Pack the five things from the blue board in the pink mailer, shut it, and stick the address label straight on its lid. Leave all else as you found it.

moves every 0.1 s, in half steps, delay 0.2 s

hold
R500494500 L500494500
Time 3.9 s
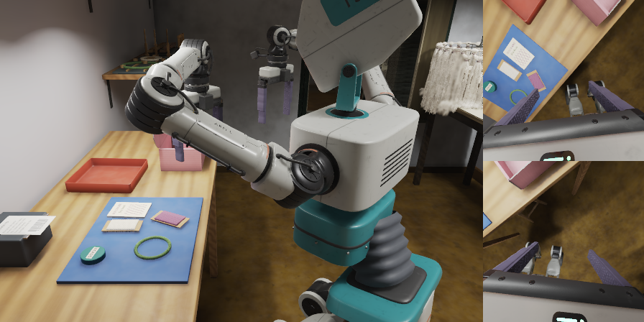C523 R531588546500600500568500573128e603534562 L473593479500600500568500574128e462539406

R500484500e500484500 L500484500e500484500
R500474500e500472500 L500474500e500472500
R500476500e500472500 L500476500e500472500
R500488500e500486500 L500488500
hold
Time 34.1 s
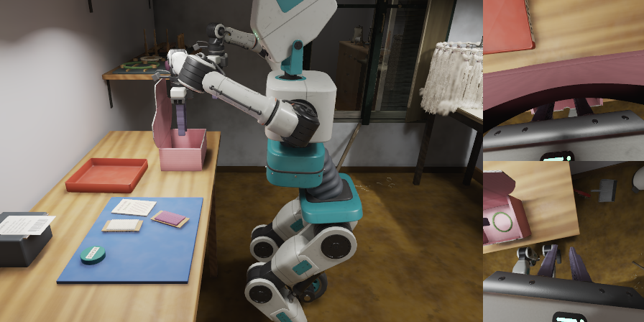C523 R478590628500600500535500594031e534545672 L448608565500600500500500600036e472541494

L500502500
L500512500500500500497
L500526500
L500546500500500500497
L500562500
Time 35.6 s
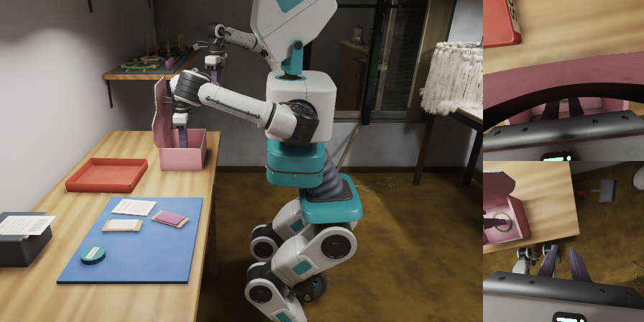C523 R478590628500600500535500594031e534545672 L448632566500600500500500600018e468551494

L500500500500500500540
L500500500500500500540
L500500500500500500540
L500500500500500500540
L499500501500500500535
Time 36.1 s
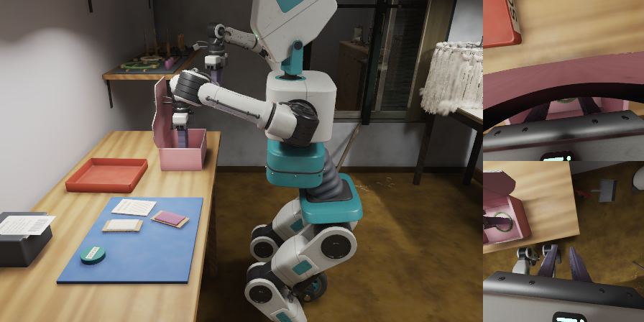C523 R478590628500600500535500594031e534545672 L448632565500600500500500600068e468551494

hold
L500500500
hold
hold
hold
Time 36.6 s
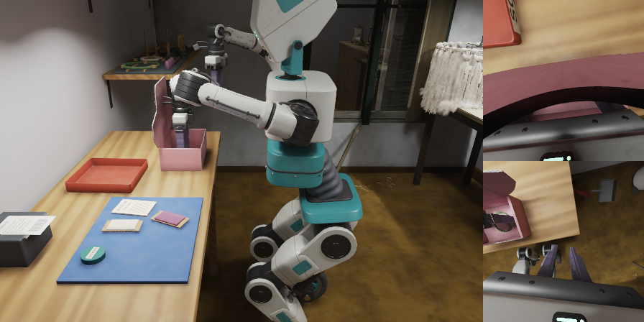C523 R478590628500600500535500594031e534545672 L448632566500600500500500600114e468551494

hold
L500484500
L500466500
L499442499
L500422497
L502414490
L502422479500500500497
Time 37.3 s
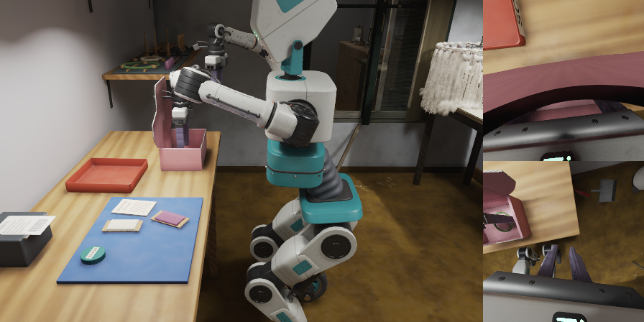C523 R478590628500600500535500594031e534545672 L448622565500600500500500600114e469546494

L502446455
L505468428500502500500e507476431
L504486407e508484411
L505496395499502499497e510496401
L505500393499502499500e516502402
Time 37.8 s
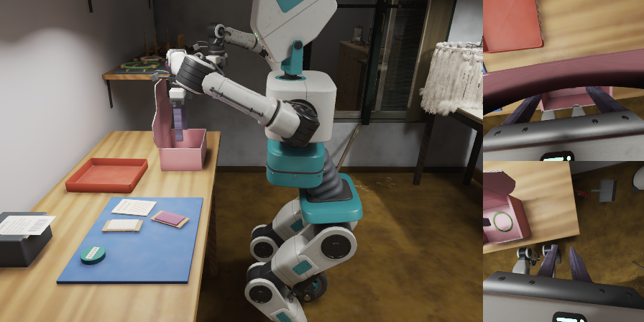C523 R478590628500600500535500594031e534545672 L449606553499600500501500600111e472539478

L505502393499504499497e523504403
L506500394
L506500394499502499500
L505500393
L503502394497502500497
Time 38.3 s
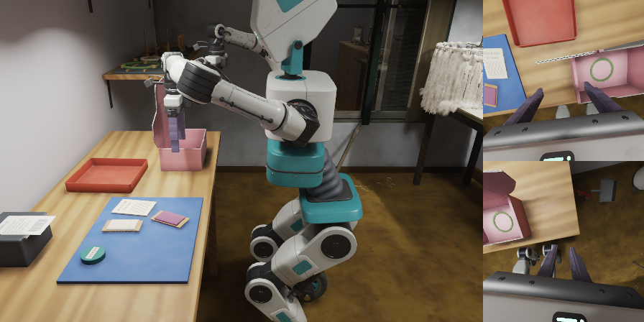C523 R478590628500600500535500594031e534545672 L450606523500600501504499600105e479541450

L494508399497504500500e543520428
L481514406499506499497e538522441
L461524416499506499500
L444536424500506500497
L435542429499508501500
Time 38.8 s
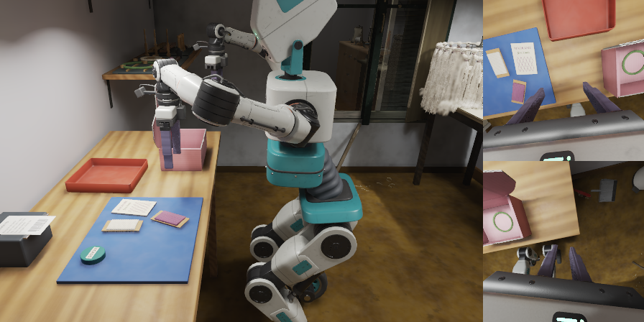C523 R478590628500600500535500594031e534545672 L448608496500600501508499600099e489548432

L432544432499508501497
L433542436499508501500
L439540442499506501500
L454530456499504501500e491508505
L470518473499504501500
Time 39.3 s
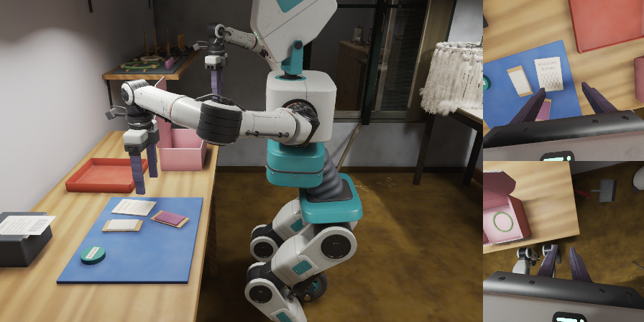C523 R478590628500600500535500594031e534545672 L430620477500600500515500599093e488556429

L485506489
L494502497499500501497
L499500501500500500497
hold
L500500500
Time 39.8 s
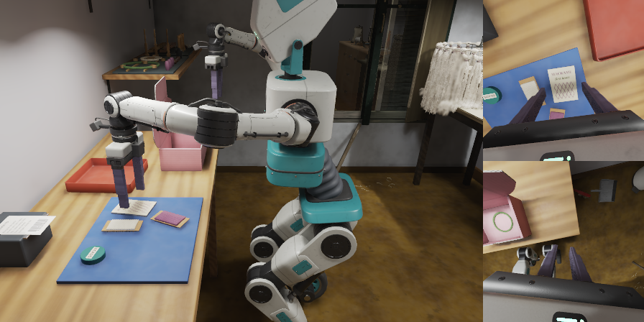C523 R478590628500600500535500594031e534545672 L425623471500600500517500599093e487556430

hold
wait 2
L500506500
L500514500
L501522499
L503528500500500500497
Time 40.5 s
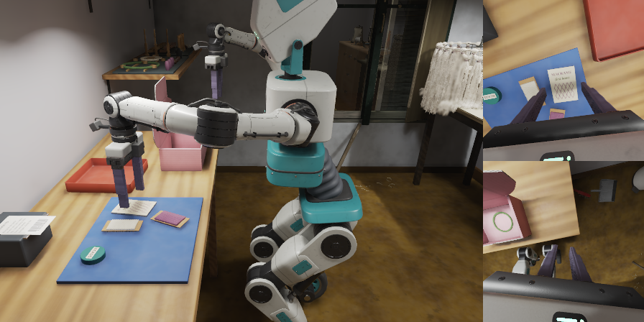C523 R478590628500600500535500594031e534545672 L425624471500600500517500599090e487557430

L501530501
L500526500
L500518500500500500497
L500510500
L500504500501500501497
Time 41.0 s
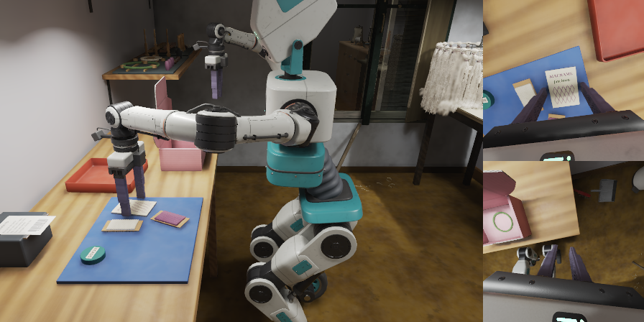C523 R478590628500600500535500594031e534545672 L425632471501600500517500599084e487560430

hold
L500500500500498500497
hold
L500500500500500500497
hold
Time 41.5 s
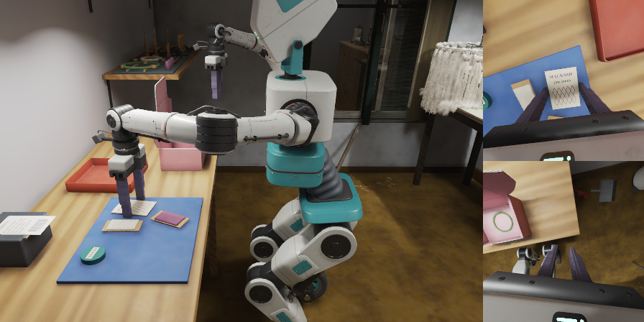C523 R478590628500600500535500594031e534545672 L425632471500600500516500599078e487560429

L500500500500500500497
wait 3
L500496500
L499488501
L501474504
L507456510
